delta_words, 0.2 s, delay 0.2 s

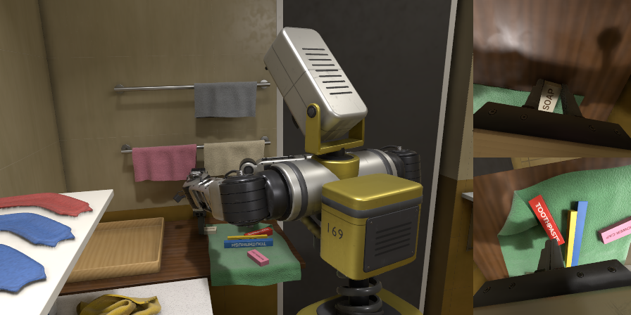R 32 509 1130, 0 100 0, 26 -1 -97, 0. L -150 550 1190, 0 100 0, -3 0 100, 34. Base. Camera 571, -1 23 97, 100 3 0

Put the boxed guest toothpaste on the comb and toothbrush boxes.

R right 5 down 3 ccw 4 open 12 L up 6 close 5 B500500500
